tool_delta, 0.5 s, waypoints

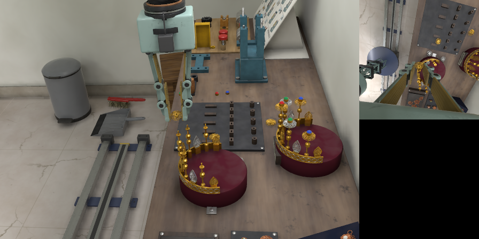R -54 551 837, 1 99 -10, 100 -1 -3, 28. Camera 730, -5 57 82, 100 8 0

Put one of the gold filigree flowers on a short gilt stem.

R395542481500484492472
